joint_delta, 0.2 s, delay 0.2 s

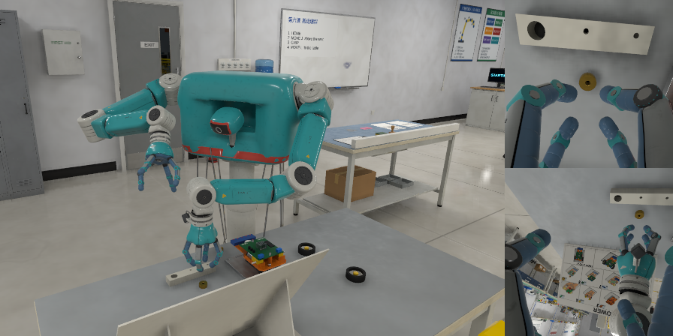R joints 57 42 -60 129 39 -84 -6, 429 -82 1119, 55 28 -79, -17 96 23, 96, tips 0 -55 123, 96 0 109, 0 55 123, -93 0 112. L joints 45 11 -43 71 39 -96 63, 473 86 925, -1 0 -100, -96 -26 1, 34, tips 0 23 122, 24 0 122, 0 -24 122, -24 0 122. Torso joints 622. Base. Camera 1285 545 1498, -89 -35 -30, -37 93 2

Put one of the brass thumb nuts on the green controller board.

R500500500500500500500501t500500500i499500500m500501500r496500496 L489477486421482570473506t500503501i502500501m500498501r498500501
